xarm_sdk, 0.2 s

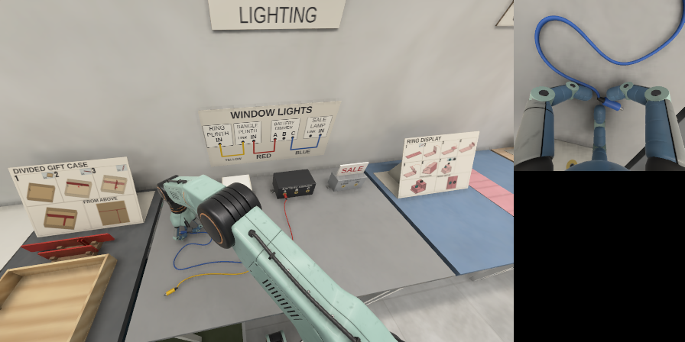R 464 425 1, -14 1 -99, 5 100 0, 24, tips 0 -20 133, 17 10 132, -17 10 132. Base. Head -9 43. Camera 55 196 705, 72 -12 -68, -16 -99 0
arm.set_servo_cartesian([463.5, 425.4, 1.4, -179.9, -8.0, 177.0])
arm.set_gripper_position(142)
arm.move_thumb(0.0, -19.9, 132.6)
arm.move_index(17.4, 10.1, 132.4)
arm.move_middle(-16.8, 10.2, 132.1)
base.move(0.0, 0.0, 0.0)
head.move(-9.3, 42.9)

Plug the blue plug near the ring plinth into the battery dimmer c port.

arm.set_servo_cartesian([462.9, 423.9, 1.9, -180.0, -6.7, 177.0])
arm.set_gripper_position(86)
arm.move_thumb(0.0, -15.2, 132.6)
arm.move_index(13.6, 8.1, 132.4)
arm.move_middle(-12.9, 7.2, 132.1)
head.move(-9.4, 42.9)
